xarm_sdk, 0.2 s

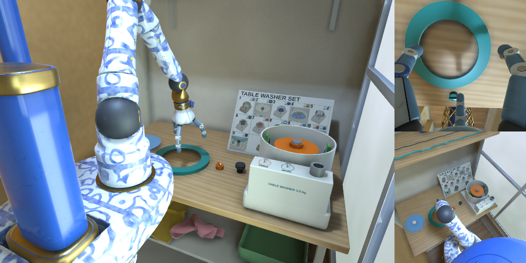R 464 29 120, 20 0 -98, -42 -90 -9, 138, tips 0 -77 147, 67 38 147, -66 39 147. Base. Camera -396 -437 569, 83 40 -39, 43 -90 0
arm.set_servo_cartesian([464.5, 28.9, 119.8, -175.0, -10.6, -25.9])
arm.set_gripper_position(823)
arm.move_thumb(0.0, -76.9, 146.7)
arm.move_index(66.6, 38.5, 146.5)
arm.move_middle(-66.1, 38.5, 146.9)
base.move(0.0, 0.0, 0.0)

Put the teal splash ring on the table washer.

arm.set_servo_cartesian([463.9, 58.4, 107.5, -175.7, -6.8, -23.3])
arm.set_gripper_position(821)
arm.move_thumb(0.0, -77.2, 146.6)
arm.move_index(66.5, 38.4, 146.6)
arm.move_middle(-66.0, 38.6, 147.0)
base.move(0.2, -0.1, 0.0)
